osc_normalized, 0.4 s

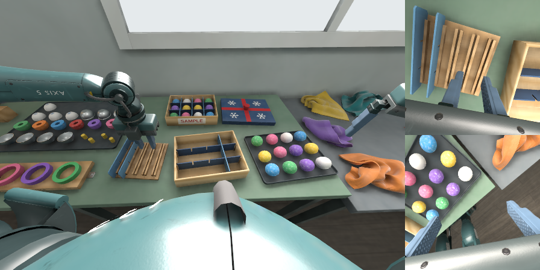R 372 -384 213, -1 0 -100, -35 -94 0, 110. L 364 239 91, 0 0 -100, 13 -99 0, 31. Base. Head 8 48. Camera 107 11 459, 66 9 -74, 14 -99 0

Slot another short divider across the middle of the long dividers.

[0.000, 0.000, 0.000, 0.000, 0.000, 0.000, -1.00, -0.073, 0.417, 0.006, -0.007, -0.005, -0.058, 0.44, 0.000, 0.000, 0.000, 0.000, 0.000]
